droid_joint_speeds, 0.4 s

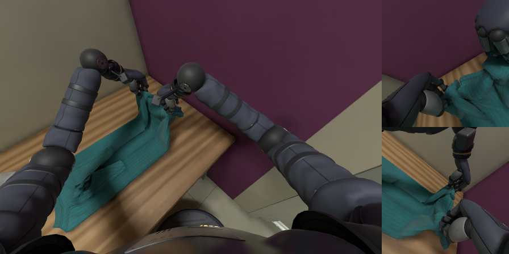R joints 52 12 -51 104 38 -89 24, 517 46 174, 0 0 -100, 77 64 0, 0, tips 16 39 124, 22 51 126, 3 46 124, -13 47 121, -28 49 109. L joints 48 25 -27 86 51 -83 -13, 634 169 161, 0 0 -100, -76 65 0, 0, tips 17 -40 123, 23 -58 125, 3 -51 127, -13 -48 122, -28 -49 110. Torso joints 706. Base. Head -5 54. Camera 123 -6 608, 58 -5 -81, -8 -100 0

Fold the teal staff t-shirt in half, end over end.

[0.32, -0.11, -0.27, 0.10, 0.12, -0.13, 0.44, 1.00, 0.000, 0.000, 0.000, 0.000, 0.000, 0.000, 0.000, 0.000, 0.000, 0.000, 0.000, 0.000, 0.000, 0.000, 0.000, -0.04, 0.21, 0.15, 0.29, 0.17, -0.21, 0.06, 1.00, 0.000, 0.000, 0.000, 0.000, 0.000, 0.000, 0.000, 0.000, 0.000, 0.000, 0.000, 0.000, 0.000, 0.000, 0.000, 0.001, 0.000, 0.000, 0.000, 0.00, 0.00]
